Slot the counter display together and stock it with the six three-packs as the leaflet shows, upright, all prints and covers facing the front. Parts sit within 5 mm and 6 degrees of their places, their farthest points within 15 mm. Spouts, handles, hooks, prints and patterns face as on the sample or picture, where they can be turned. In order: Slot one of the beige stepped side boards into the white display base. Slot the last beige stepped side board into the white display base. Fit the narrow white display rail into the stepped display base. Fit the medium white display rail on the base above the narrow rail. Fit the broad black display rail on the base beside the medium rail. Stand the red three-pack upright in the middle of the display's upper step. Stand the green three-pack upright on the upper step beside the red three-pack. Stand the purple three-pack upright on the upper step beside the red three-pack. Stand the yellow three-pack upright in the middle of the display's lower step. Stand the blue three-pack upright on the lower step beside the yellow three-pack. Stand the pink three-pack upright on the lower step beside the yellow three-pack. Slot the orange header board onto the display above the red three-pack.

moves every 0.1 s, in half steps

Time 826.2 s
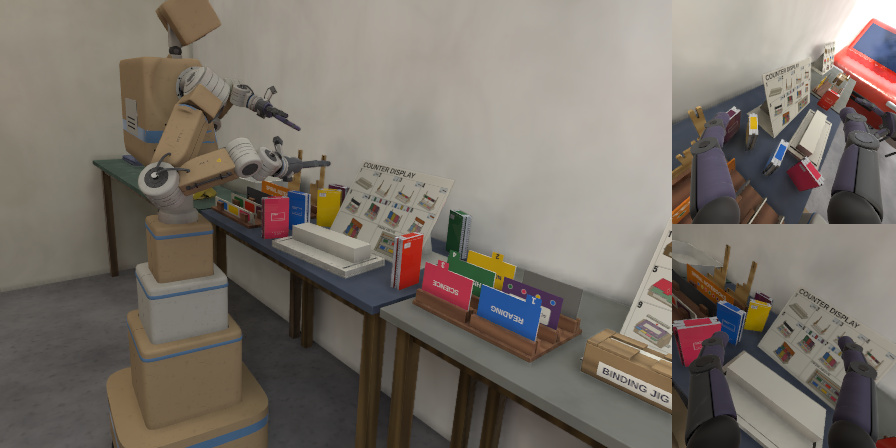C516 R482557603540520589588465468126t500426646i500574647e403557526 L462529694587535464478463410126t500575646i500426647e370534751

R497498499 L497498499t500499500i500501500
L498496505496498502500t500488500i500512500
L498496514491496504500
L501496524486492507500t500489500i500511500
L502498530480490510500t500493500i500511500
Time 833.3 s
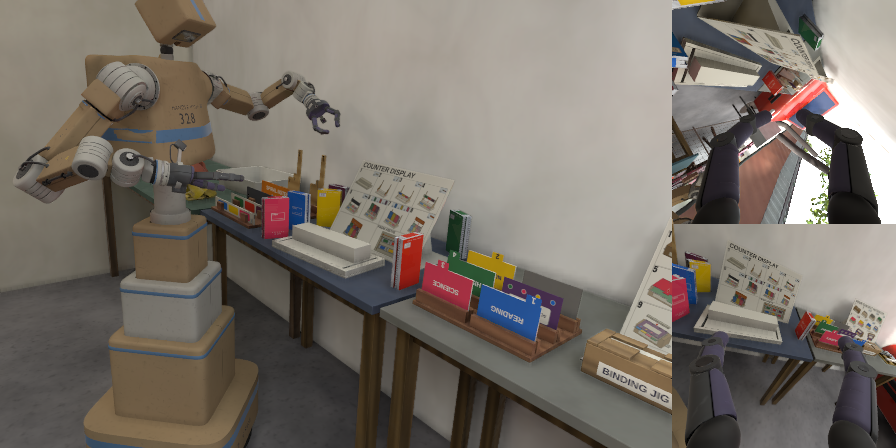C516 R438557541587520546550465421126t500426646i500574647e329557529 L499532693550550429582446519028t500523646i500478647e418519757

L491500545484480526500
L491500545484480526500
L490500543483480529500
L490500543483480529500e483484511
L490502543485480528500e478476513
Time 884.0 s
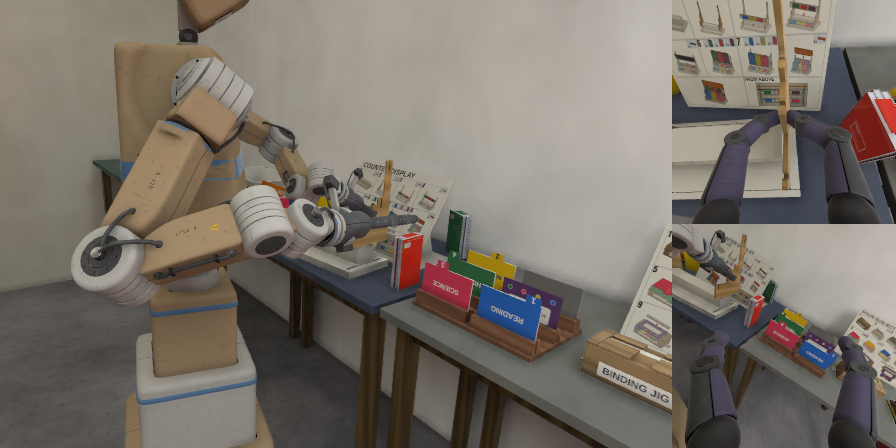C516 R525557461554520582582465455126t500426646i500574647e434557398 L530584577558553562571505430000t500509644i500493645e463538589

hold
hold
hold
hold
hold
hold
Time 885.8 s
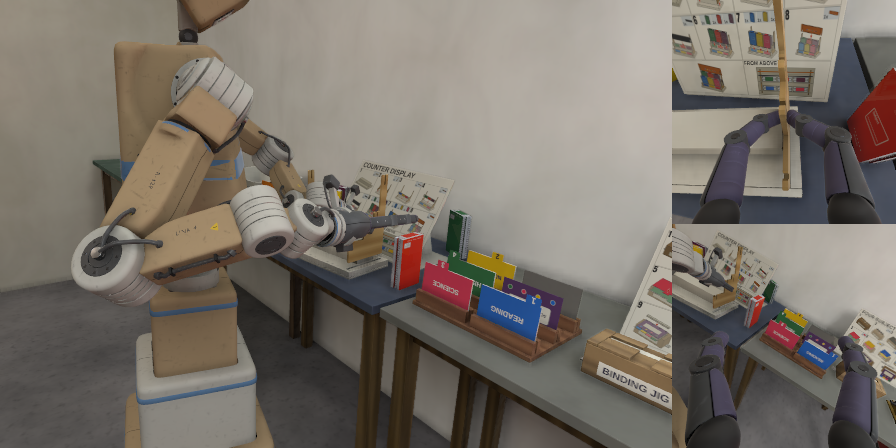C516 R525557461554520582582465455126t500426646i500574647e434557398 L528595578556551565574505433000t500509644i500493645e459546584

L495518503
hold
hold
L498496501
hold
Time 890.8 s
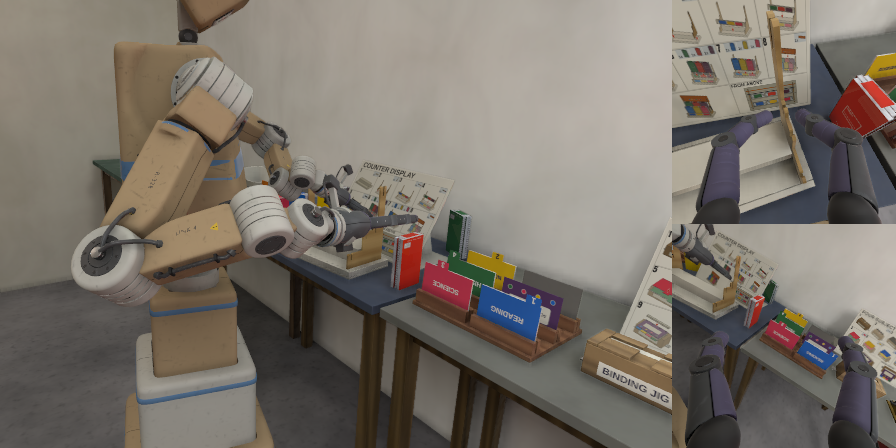C516 R525557461554520582582465455126t500426646i500574647e434557398 L527582580573554542549501413026t500521646i500479647e455537605

L498498501500500500500
L496498502
hold
hold
B500506497
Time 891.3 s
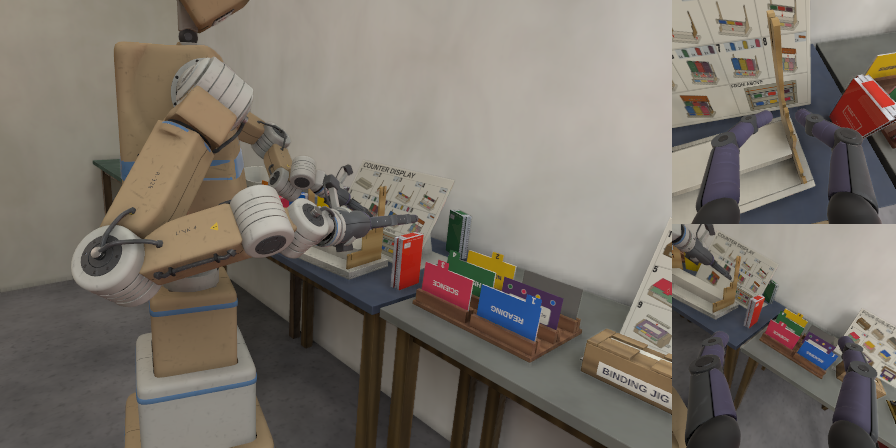C516 R525557461554520582582465455126t500426646i500574647e434557398 L527582580573554542549501413026t500521646i500479647e455538605

B499517491
B499530485
B499540480
B499550475
B499557472
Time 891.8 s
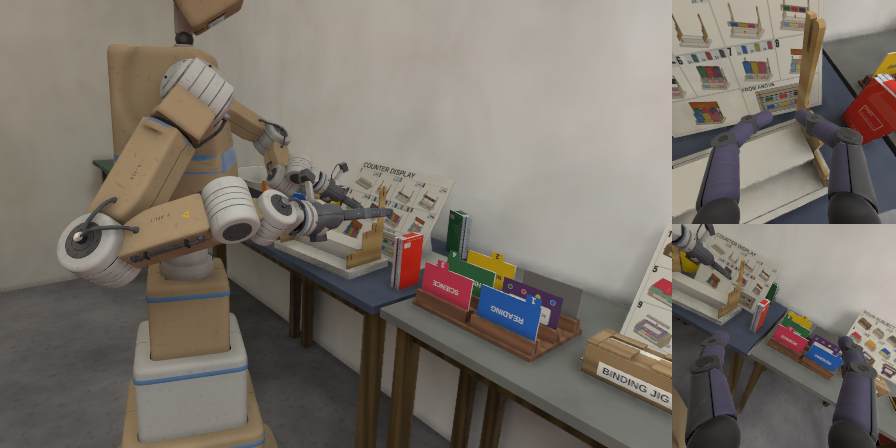C516 R513557473559520578579465449126t500426646i500574647e421557413 L524583592576554537543501410026t500521646i500479647e454538619

B499563469
B499566467
B499566467
B499565468
B499559471
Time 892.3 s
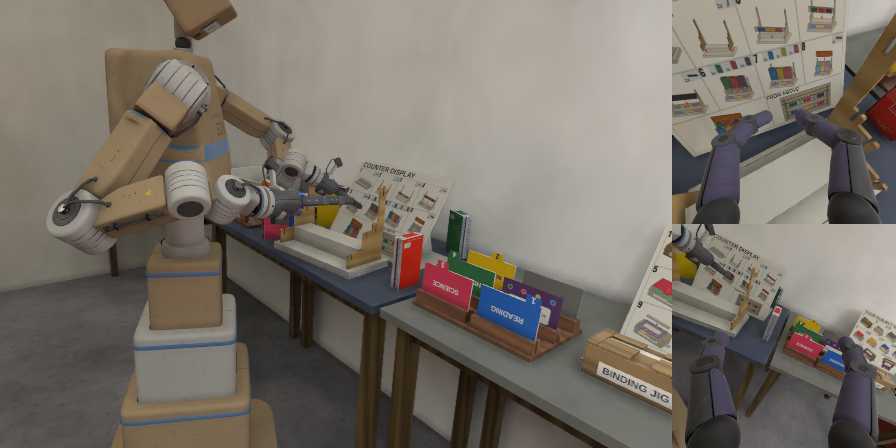C516 R497557494568520570572465440126t500426646i500574647e398557445 L521583611580554528532501405026t500521646i500479647e455538646

B499552474
B499544477
B499533483
B499521490
hold
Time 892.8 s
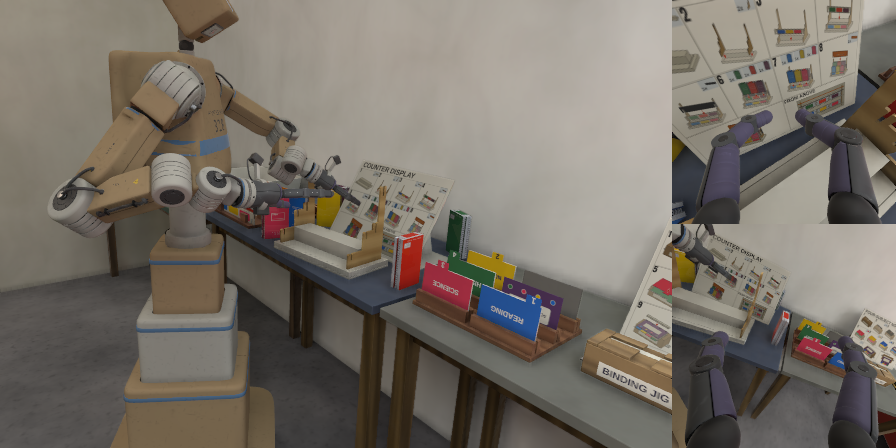C516 R489557507573520566568465436126t500426646i500574647e386557467 L521583622581554522526501403026t500521646i500479647e457538663

hold
hold
hold
hold
hold
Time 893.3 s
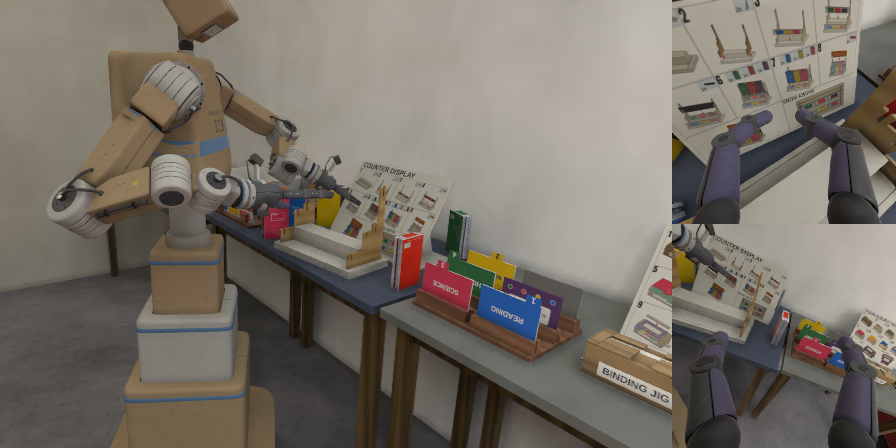C516 R489557506573520566568465436126t500426646i500574647e386557467 L521583621581554523526501404026t500521646i500479647e458538663

hold
hold
L500482518501502497500
L502464539504506496500
L504446561507510492500
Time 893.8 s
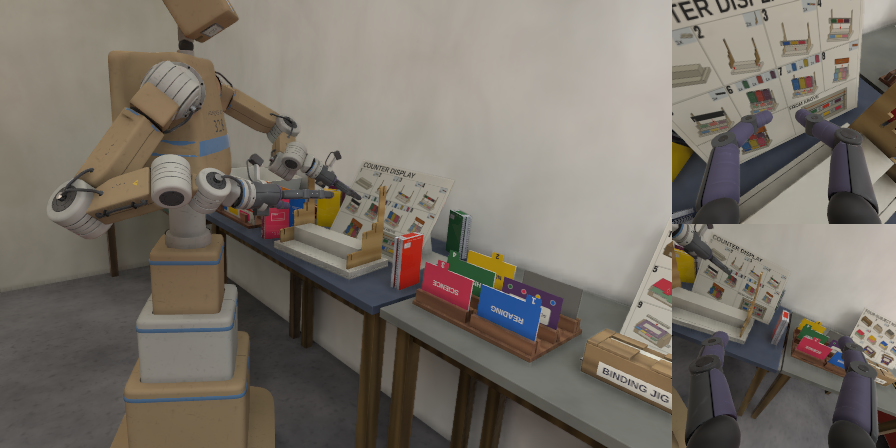C516 R489557506573520566568465436126t500426646i500574647e386557467 L521578626583552521523503403026t500521646i500479647e457535667

L504436574508512489500e470466589
L500434585510512488500
L495440592511512486500
L487452598513514485500e400510599
L478466603514516484500
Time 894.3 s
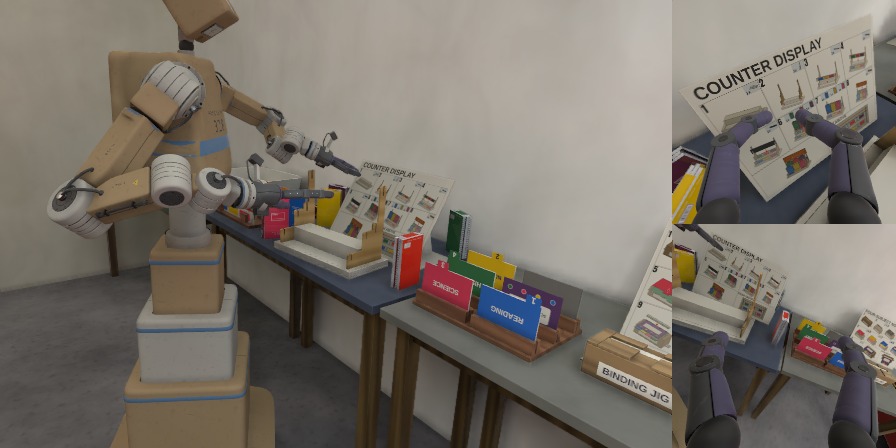C516 R489557506572520566568465436126t500426646i500574647e386557467 L521563649590540516513510401026t500522646i500479647e443530691

L465482605514516484500
L453500597512518487500
L442518589513520494500
L433528580513520498500
L425536573510520502500
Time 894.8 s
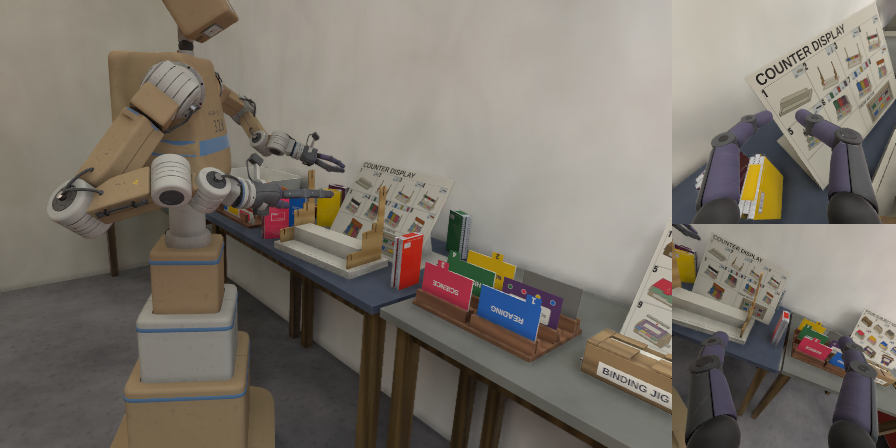C516 R489557506572520566568465436126t500426646i500574647e386557467 L507566673594533504497521402026t500522646i500479647e412521710

L419540567509518504500
L414540561508518507500
L412534553507518510500
L409530546506518513500
L405528543507518514500
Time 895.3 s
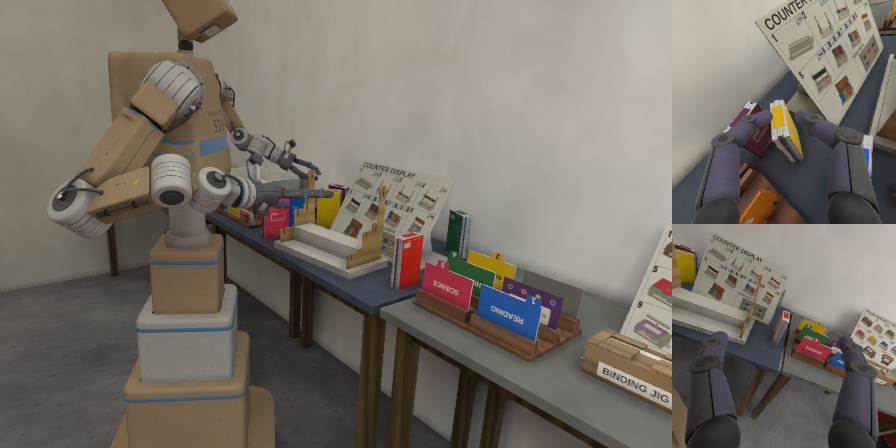C516 R489557506573520566568465436126t500426646i500574647e386557467 L484577688591541492479527406026t500522646i500479647e390508714

L403524538509518518500
L403520533507518519500
L400520532506518521500e445448485
L400518532507518523500e448450481
L399516530509518527500e456448479
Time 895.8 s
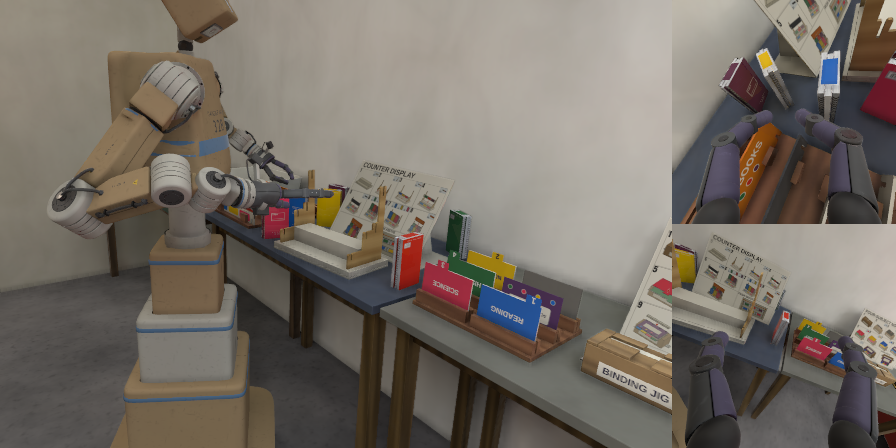C516 R489557506573520566568465436126t500426646i500574647e386558467 L457583697579558481460527413026t500522646i500479647e375494710

L400514528509518527500e465450479
L397512527508520530500
L397508527508520530500
L400506528509520531500
L402506527508520534500
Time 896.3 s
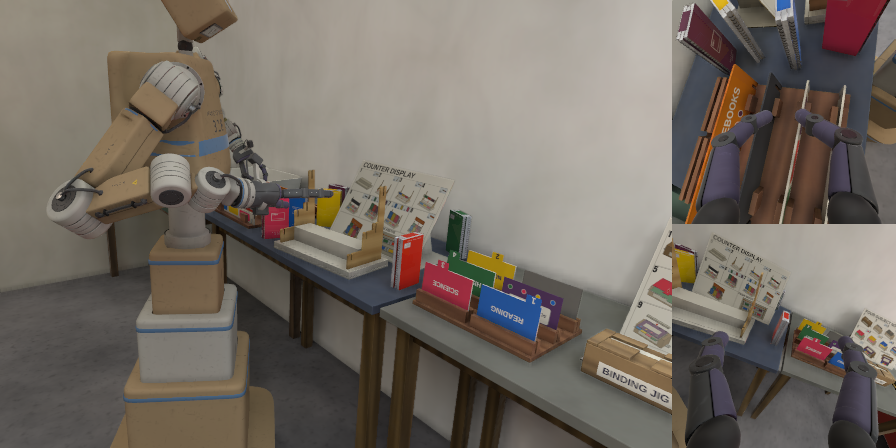C516 R488557506573520566568465436126t500426646i500574647e386558467 L429587704557578475439520423026t500522646i500479647e369481705

L402504527508518534500
L405502525507518532500
L410500525507518532500
L415500522504518531500
L433500518504514525500
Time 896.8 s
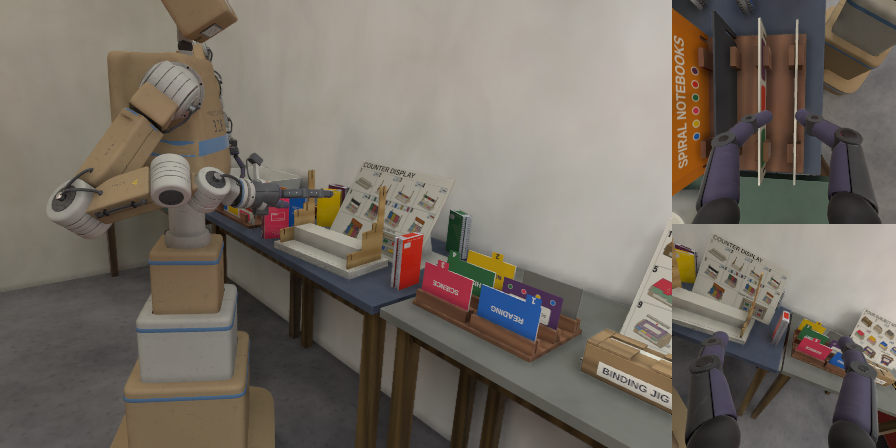C516 R488557506573520566568465436126t500426646i500574647e386558467 L404588711529592473424504435026t500522646i500479647e373472703

L450498516504510521500
L474496506
hold
L499498498
hold
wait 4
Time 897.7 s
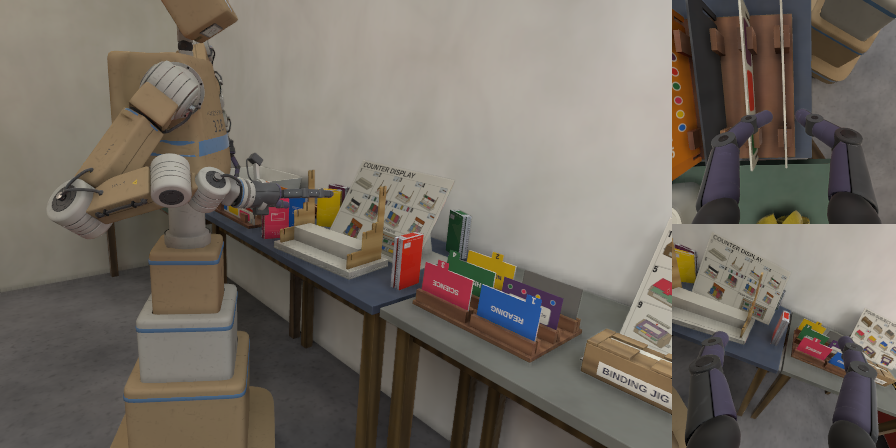C516 R488557506573520566568465436126t500426646i500574647e386558467 L399588712522594473422500437026t500522646i500479647e376471703

L502498495
hold
hold
hold
L504514494
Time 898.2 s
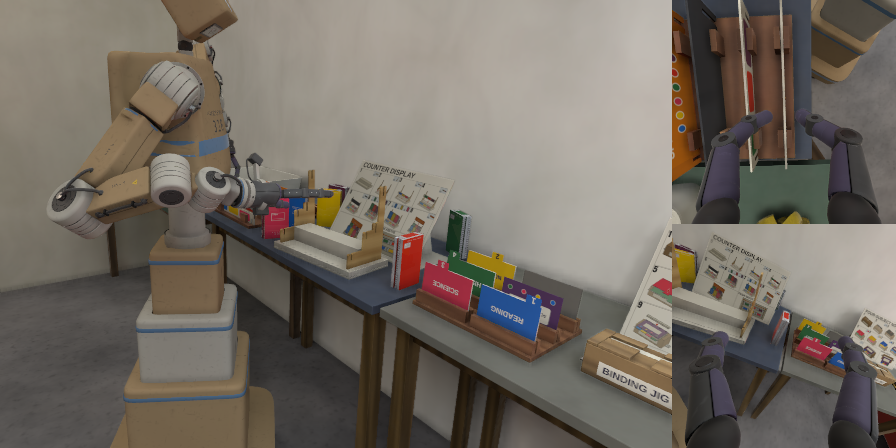C516 R488557506573520566568465436126t500426646i500574647e386558467 L400588712522594473422500437026t500522646i500479647e376471703

L509534487
L513552482
L515556481503502501500
L515556481
L512550483
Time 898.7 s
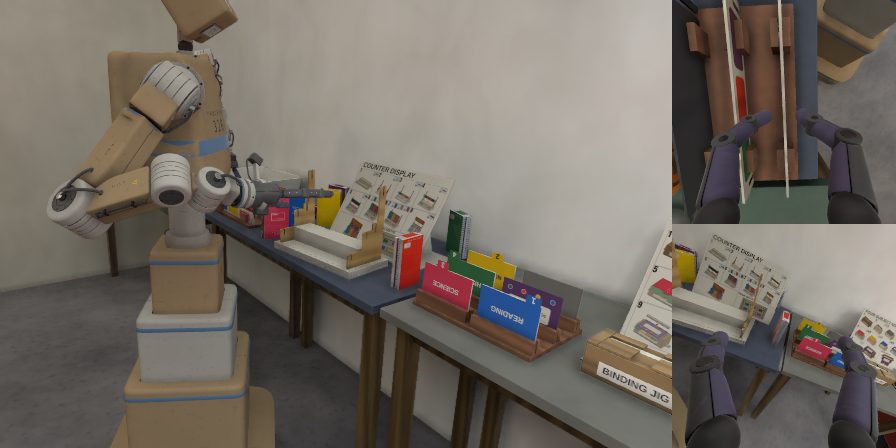C516 R488557506573520566568465436126t500426646i500574647e386558467 L403602708521594473421500438026t500522646i500479647e378481708

L510546484
L511542486
L509538487
L507534487
L505518493
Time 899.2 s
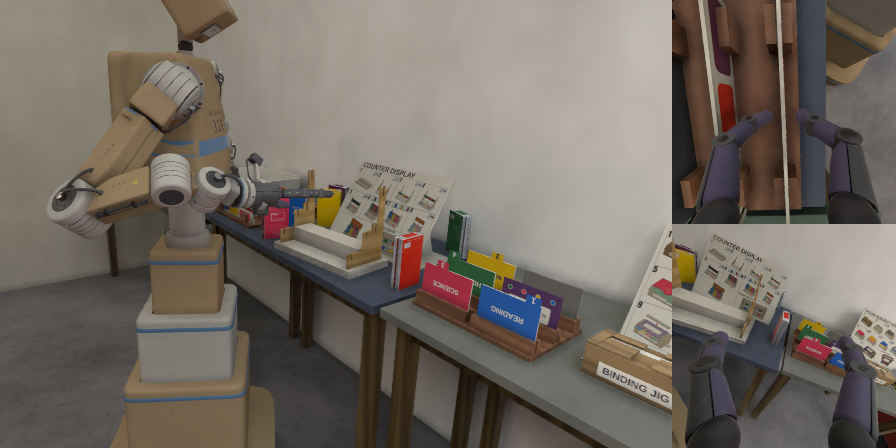C516 R489557506573520566568465436126t500426646i500574647e386558467 L405613704521594473421500438026t500522646i500479647e381491711

L501504497
hold
Lt500496500i500505500
hold
Lt500496500i500505500
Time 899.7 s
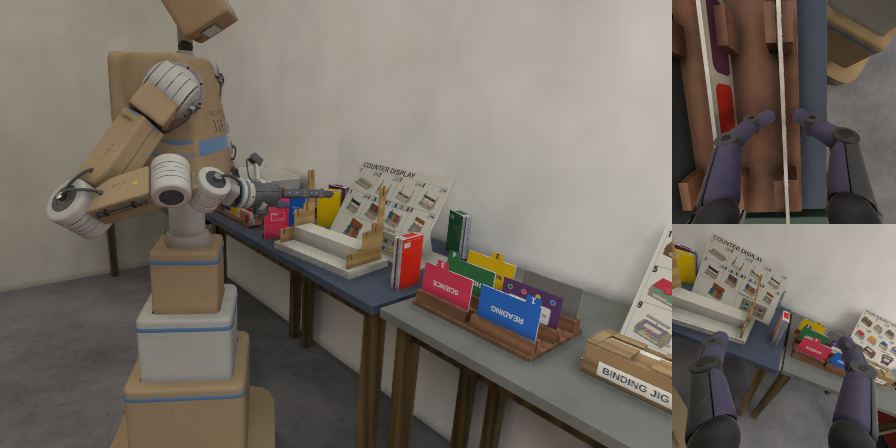C516 R488557506573520566568465436126t500426646i500574647e386558467 L405614704521594474421500438019t500518646i500482647e381492712

Lt500496500i500506500
Lt500496500i500505500
Lt500496500i500506500
Lt500496500i500506499
Lt500496500i500506500
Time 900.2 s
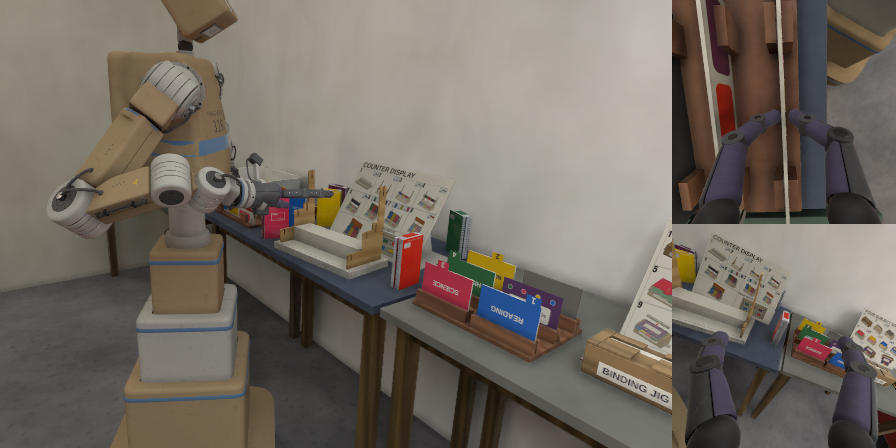C516 R488557506573520566568465436126t500426646i500574647e386558467 L405614704521594474421500438006t500513646i500490647e381492712

Lt500496500i500505500
Lt500496500i500501500
Lt500496500i500499499
Lt500495498i500510496
Lt500484491i500529484
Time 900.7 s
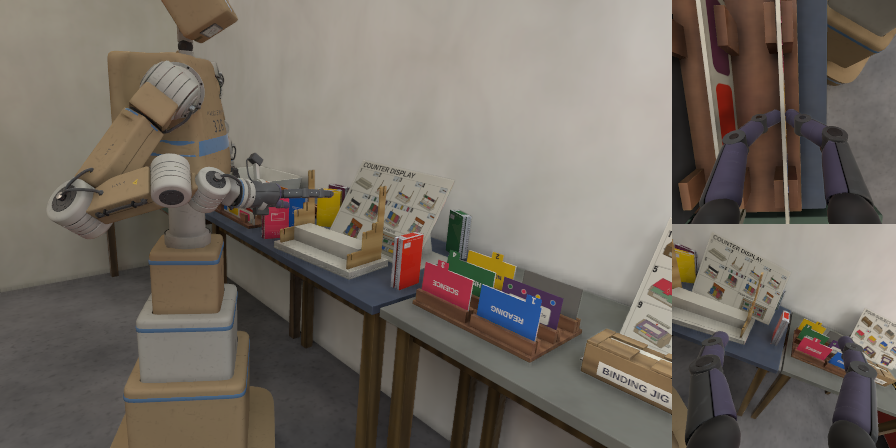C516 R488557506573520566568465436126t500426646i500574647e386558467 L405614704521594474421500438000t500508646i500491647e381492712

Lt500474483i500543469
Lt500470479i500545463
L501494497i500544465
L499476498
L499458498
L499450498
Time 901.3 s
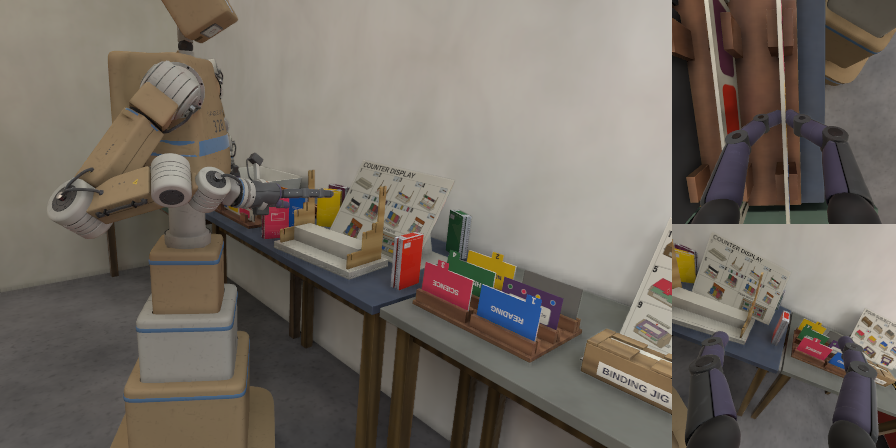C516 R489557506573520566568465436126t500426646i500574647e386558467 L406610705521594474422500438000t500507645i500493646e380488711

L498452496
L499470498
hold
hold
hold
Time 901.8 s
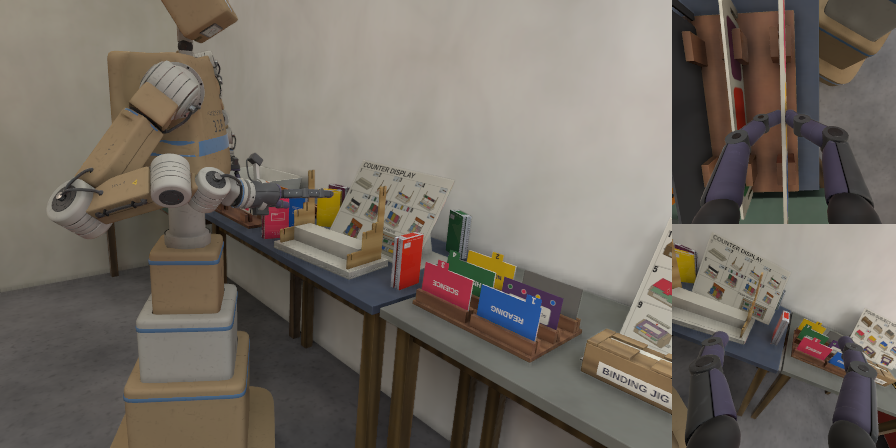C516 R488557506573520566568465436126t500426646i500574647e386558467 L406604704521594474421500438000t500507645i500493646e379483709

L513490494499502498500
L526484489499504498500
L538480486500506500500
L543480483498508501500
L539482485
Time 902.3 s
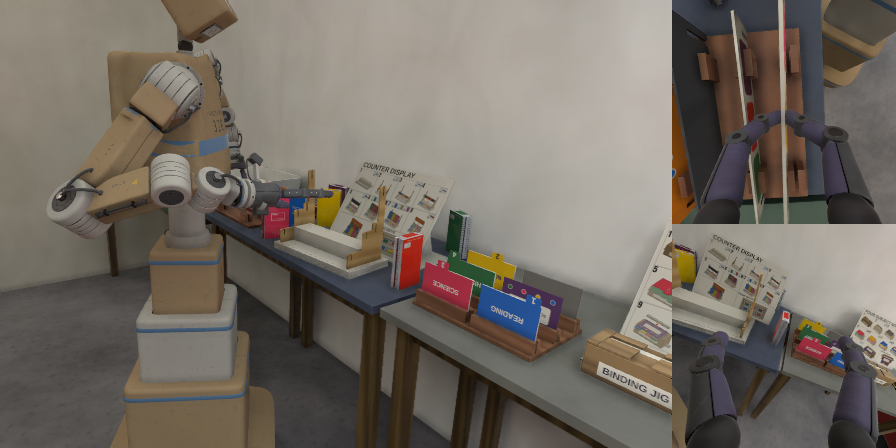C516 R488557506573520566568465436126t500426646i500574647e386558467 L413600702520594472419500441000t500507645i500493646e379482709

L531486487499504498500
L516490492
hold
hold
hold
R499496498 L502494499
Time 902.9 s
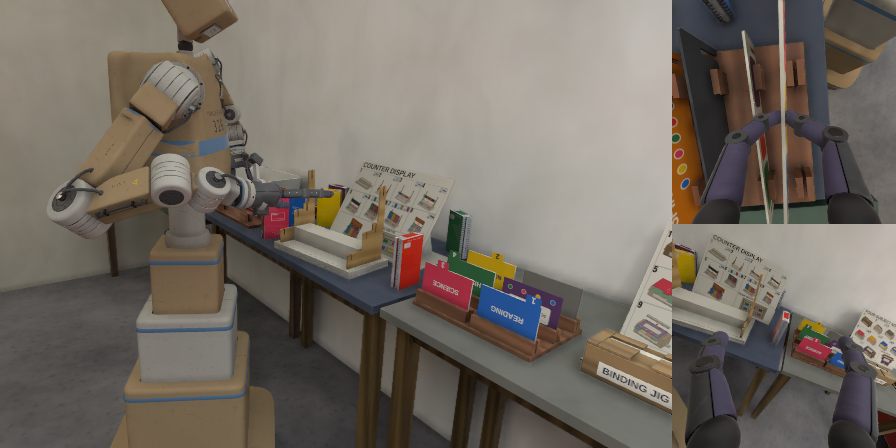C516 R489557506573520566568465436126t500426646i500574647e386558467 L417599700520594471418500443000t500507644i500493646e380482709

R499488498e497482495 L502486499e501490502
R499474498e494466492 L499474498e503476501
R499464498e494454492 L499464498e503464501
R499456498e496450491 L499454498e500458500
R501444497e498446487 L499442498e498448496
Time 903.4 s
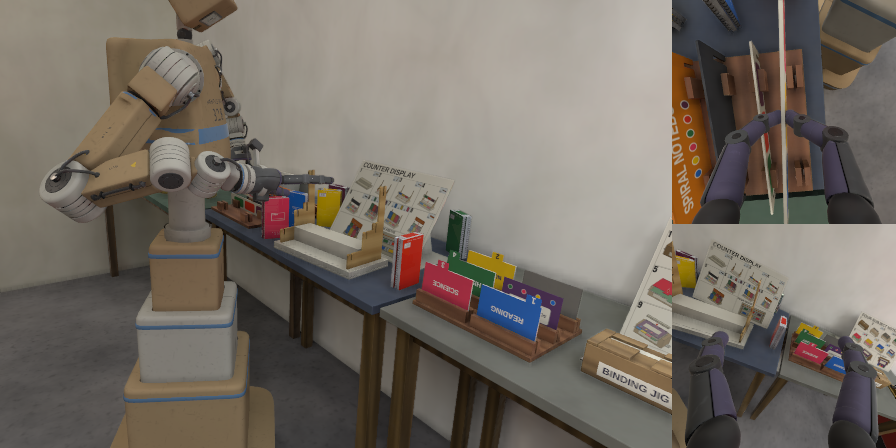C516 R489548506573520566568465436126t500426646i500574647e385549465 L417590701520594471418500443000t500507644i500493646e380475709

R499446498e499448489 L499444498e499448498
R499452498e497450495 L499452498e502454499
R499458498e496454497 L499456498e501460502
R499456498e498452496 L499454498e500458500
R499456498e498454496 L501454497e500458500
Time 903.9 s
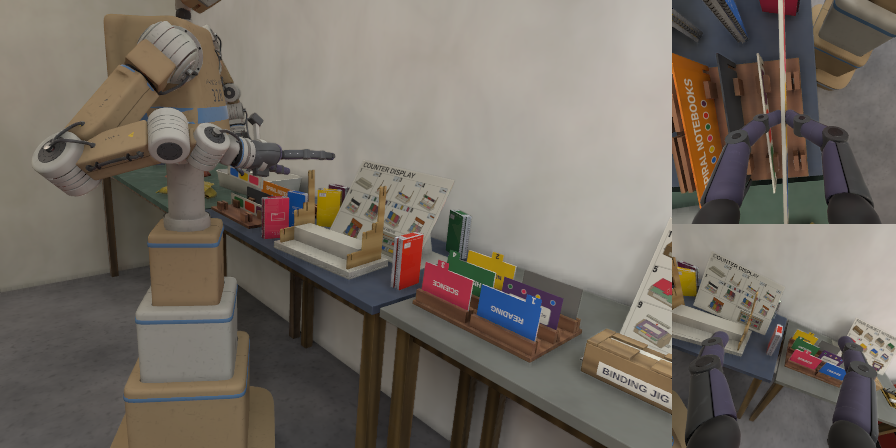C516 R488536506572520566568465436126t500426646i500574647e385535463 L417578700520594471418500443000t500507644i500493646e380462709

R501454497e500454496 L501454497e503458501
R501456497e498454496 L499456498e503458501
R501456497e498452496 L499454498e501456502
R498456496e496452497 L499454498e500456500
R498456496e498454496 L499454498e500458500
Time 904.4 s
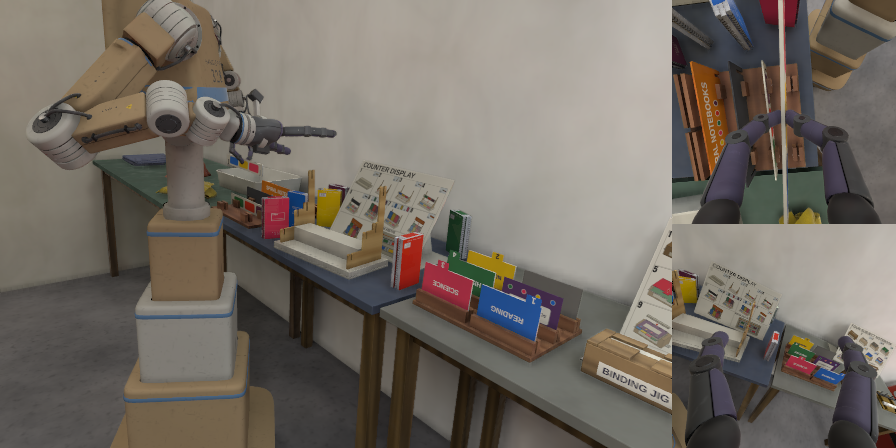C516 R488524506573520566568465436126t500426646i500574647e384523462 L417566700520594471418500443000t500507644i500493646e380450709

R499456498e498454496 L499454498e500456500
R499458498e498454496 L501456497e503460501
R499460498e498454496 L501458497e503460501
R499462498e497454499 L499462498e504462503
R499474498e498460501 L499472498e504472504
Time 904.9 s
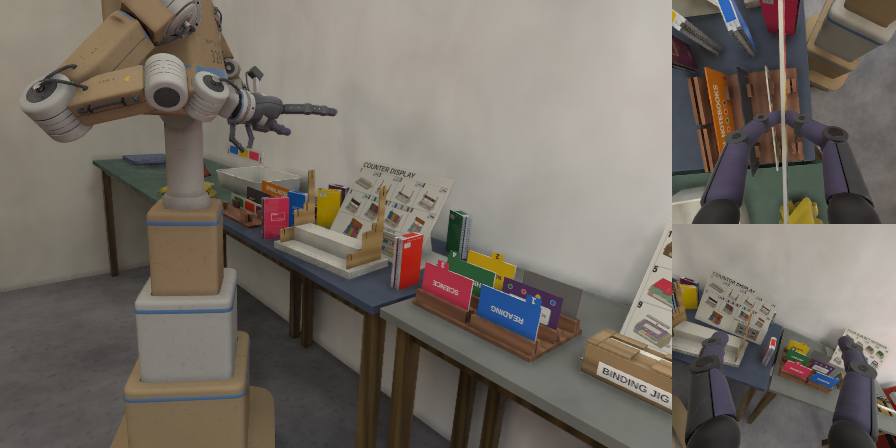C516 R488514506572520566568465436126t500426646i500574647e384511461 L417556700520594471418500443000t500507644i500493646e380439709

R499486498e497476499 L499484498
hold
hold
hold
hold
L520494486500504500500
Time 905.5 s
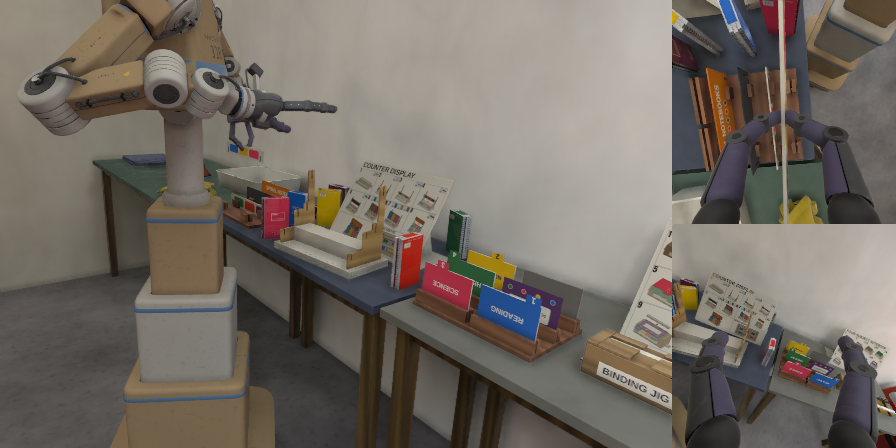C516 R488514506573520566568465436126t500426646i500574647e383508461 L417555700520594471418500443000t500507644i500493646e381438709

L541494470498508501500
R501498497 L564494454496510500500
L579492443495512498500
L585492433496512497500
L586492426496514497500
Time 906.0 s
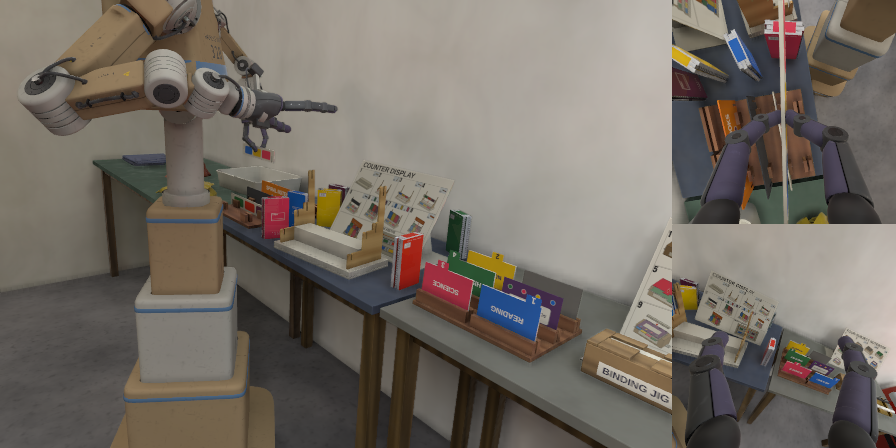C516 R489514506573520566568465436126t500426646i500574647e383508461 L434554688518592467413499451000t500507644i500493646e385446712

R499498498 L581494424496512497500
L577498421496510497500
L574500416496510497500
L571500413496510496500
L564502410497508495500
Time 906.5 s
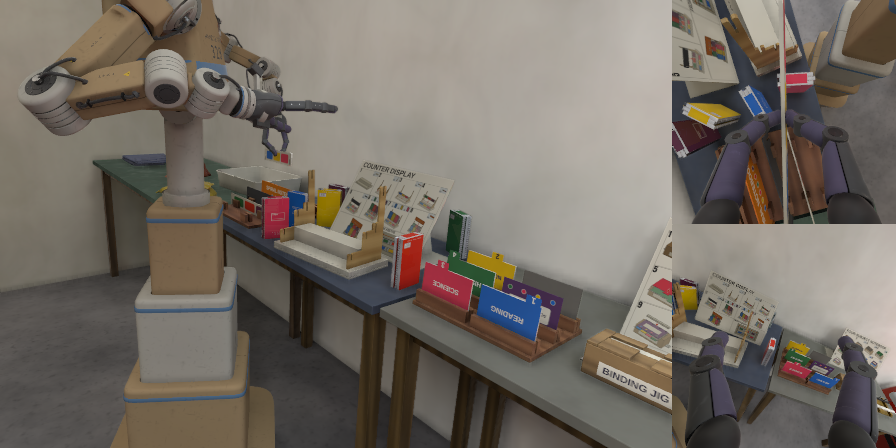C516 R489514506573520566568465436126t500426646i500574647e383508461 L454554667517591461408500460000t500507644i500493646e397468713

L560506405497506495500
L555506405497504495500
L553508404497502495500
L547512403499500494500e571560458
L545516402499500494500e570556452
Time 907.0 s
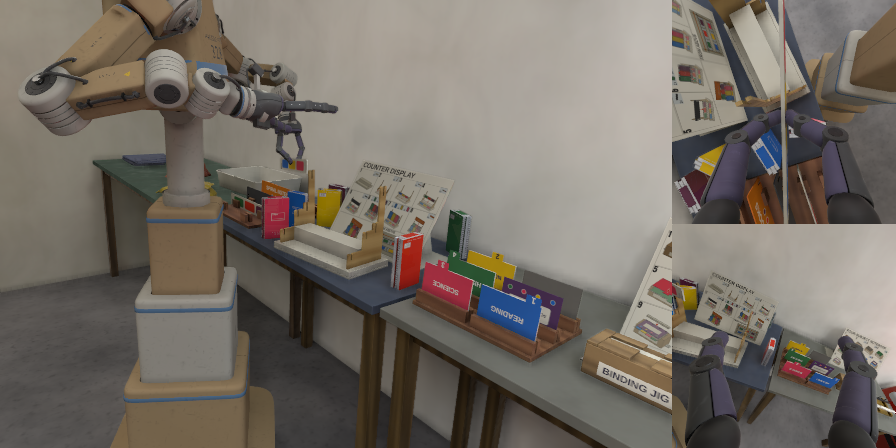C516 R489514506573520566568465436126t500426646i500574647e383508461 L470557642520589459407503463000t500507644i500493646e415488705

L542520401497498495500e564556445
L541526403497494495500e558556437
L538532403500490496500e555554430
L535540404501488497500
L531548411503484501500
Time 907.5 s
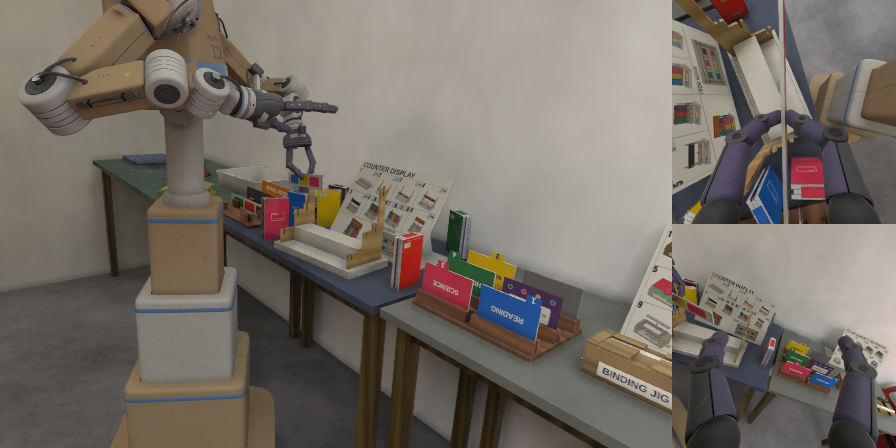C516 R489514506573520566568465436126t500426646i500574647e383508461 L481566616525588459410506458000t500507644i500493646e431503688

L529558414504480503500
L524570423507476505500
L521582434509472509500
L521588452511470508500
L519588466511468508500e514522421
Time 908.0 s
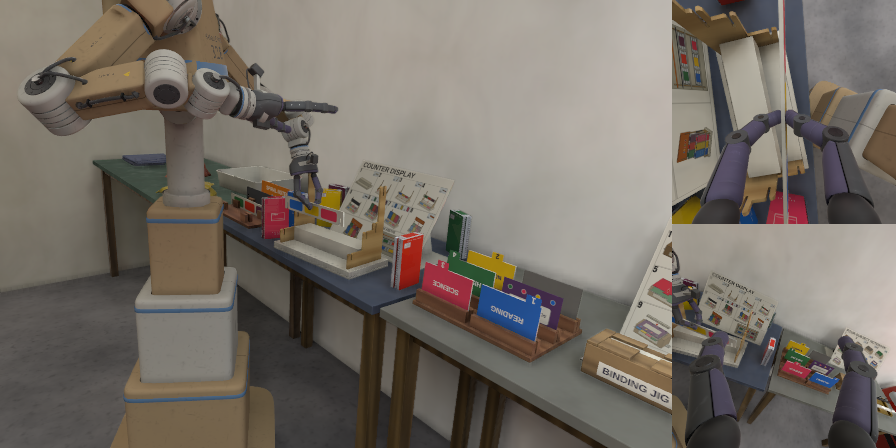C516 R489514506573520566568465436126t500426646i500574647e383508461 L489585597526592471421503439000t500507644i500493646e438514664

L515574481510474506500
L512552492508482503500
L504528500504490500500
hold
hold
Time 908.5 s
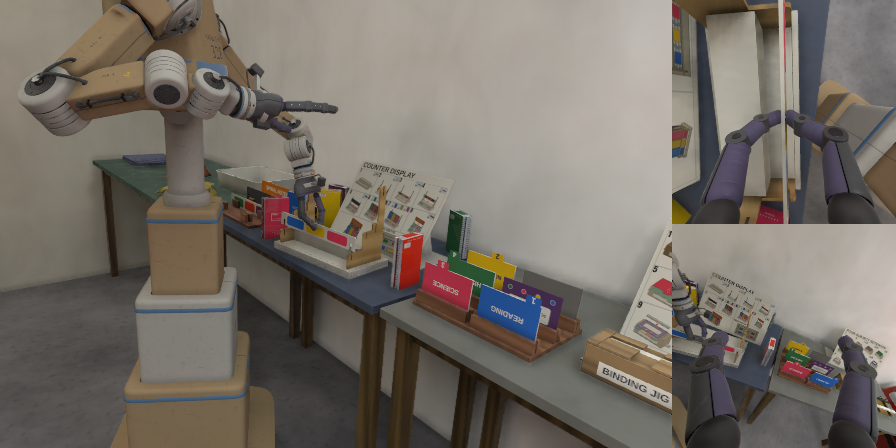C516 R489514506573520566568465436126t500426646i500574647e383508461 L491598594527594480430505429000t500507644i500493646e440516653

hold
hold
hold
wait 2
L497498504
hold
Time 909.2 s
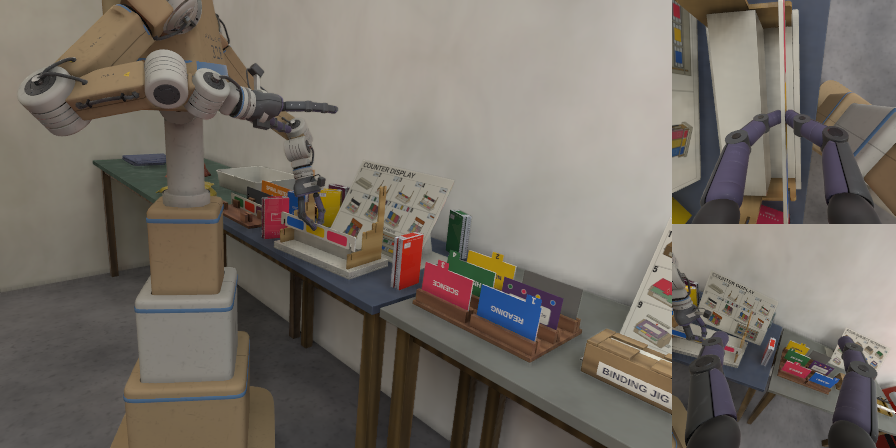C516 R489514506573520566568465436126t500426646i500574647e383508461 L491598595527594480430505429000t500507644i500493646e440516654

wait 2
L496498502
L496502502498498501500
L497504504
L496504502
L496506502500498500500
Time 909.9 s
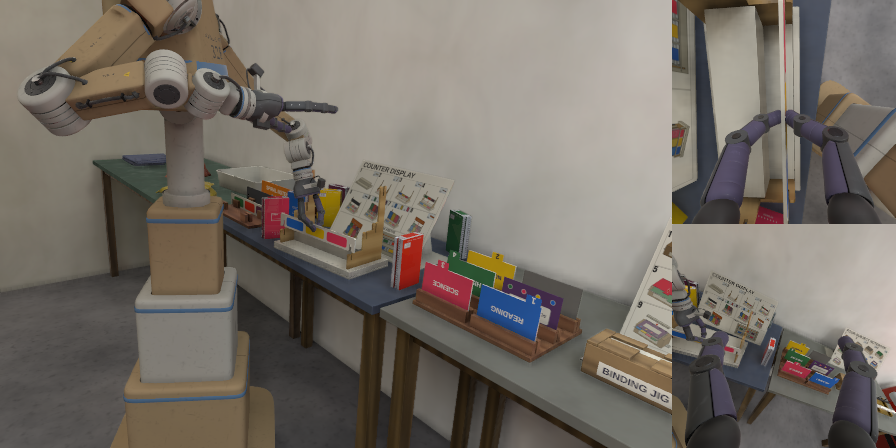C516 R489514506573520566568465436126t500426646i500574647e383508461 L491599595527594480430504428000t500507644i500493646e440516654

L496506502
L498508501
L498508501
L499508503
L496508502
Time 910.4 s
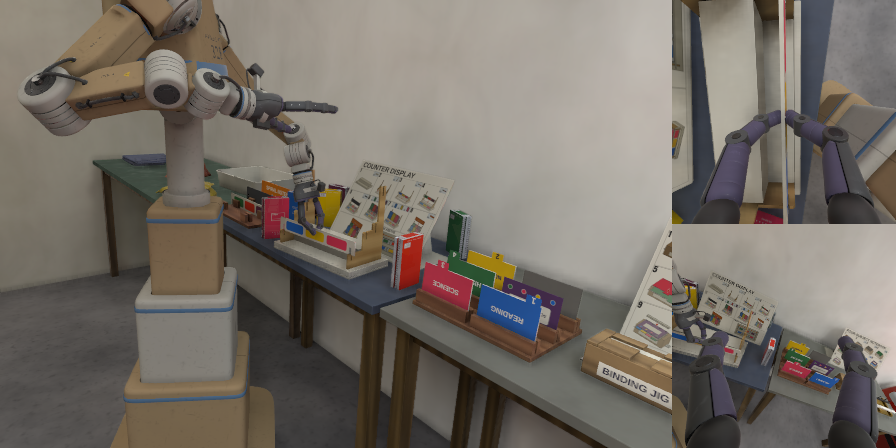C516 R489514506573520566568465436126t500426646i500574647e383508461 L491602595527594480431504428000t500507644i500493646e439517652

L498508501499500498500
L496508502
L498508501
L496510502
L498508501
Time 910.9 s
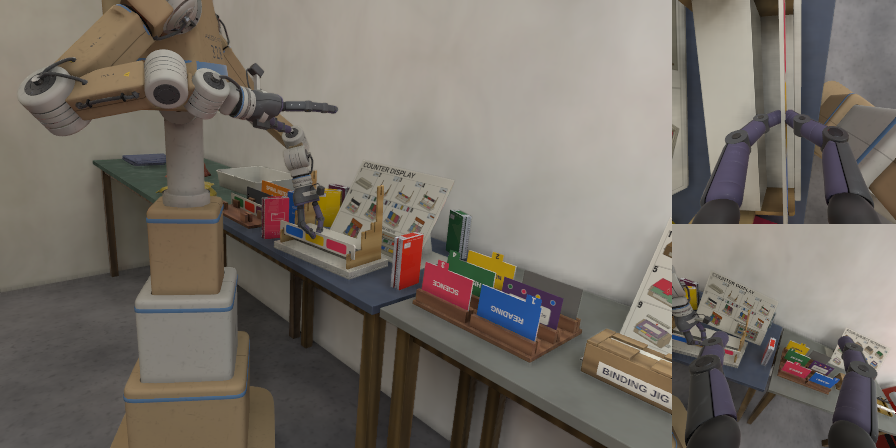C516 R489514506573520566568465436126t500426646i500574647e383508461 L491605595527594480431504428000t500507644i500493646e439517651

L498508501
L497508504
L497510504
L496510504
L496508502
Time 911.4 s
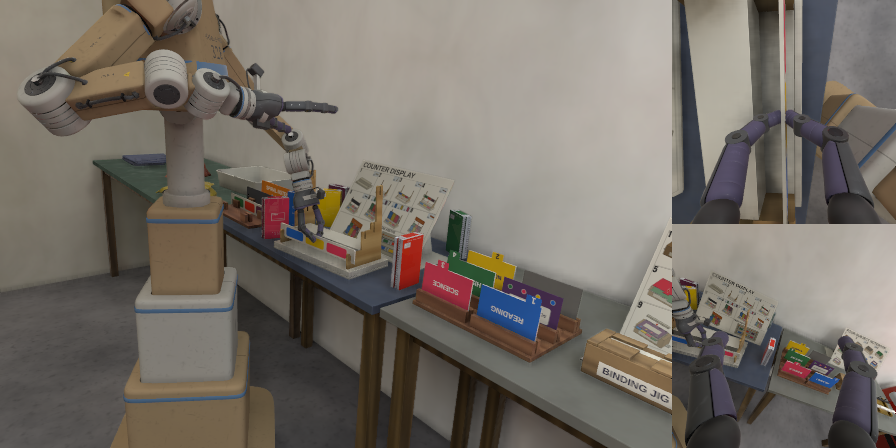C516 R489514506573520566568465436126t500426646i500574647e383508461 L491607595527594480431504428000t500507644i500493646e439518650

L496508502
L496512502
L496514502
L496518502t500473482
L496522502
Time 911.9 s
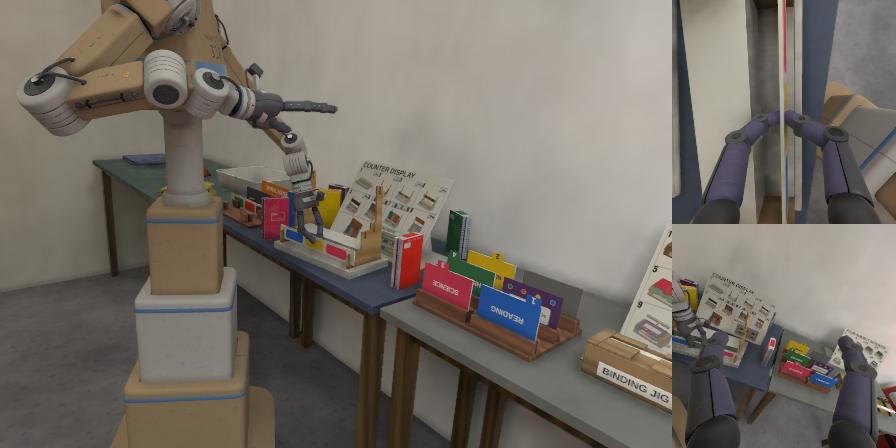C516 R489514506573520566568465436126t500426646i500574647e383508461 L491609595528594480431505428000t500506644i500493646e439518649

L499518503
L497520504
L497522504
L496524504
L495522503
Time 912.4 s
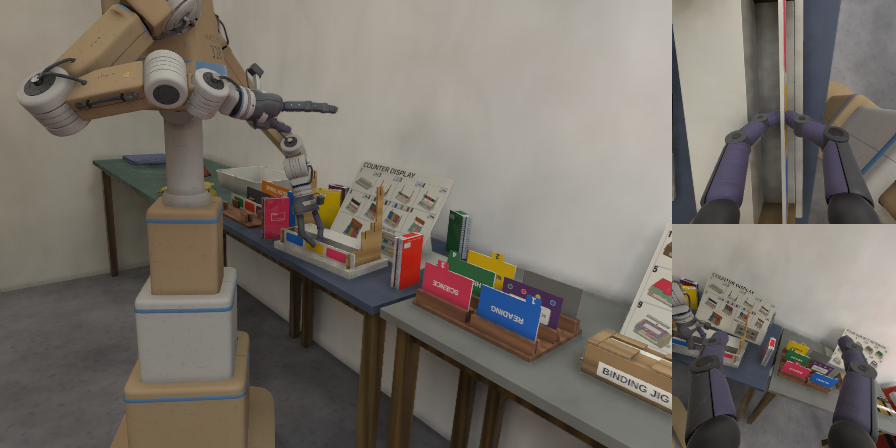C516 R489514506573520566568465436126t500426646i500574647e383508461 L491611595528594480431505428000t500506644i500493646e439518647

hold
L494514505
hold
hold
L495506503t500485492i500526486
L496500502498500501500t500499500i500501500
